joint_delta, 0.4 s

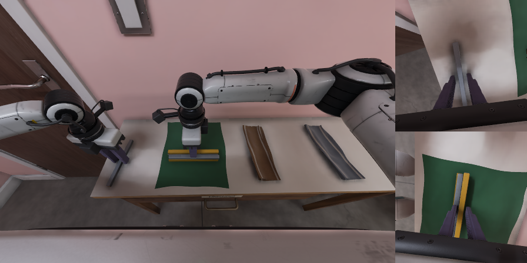R joints 89 11 -95 98 88 -85 -3, 391 16 841, 0 0 -100, 100 1 0, 24. L joints 80 69 -90 123 -99 84 -131, 366 291 818, 0 0 -100, -11 -99 0, 31. Torso joints 310. Base. Head 0 52. Camera 145 0 1272, 61 0 -79, 0 -100 0

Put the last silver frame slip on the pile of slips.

R499500499500499501500501 L500500500500500500504494 B500500500
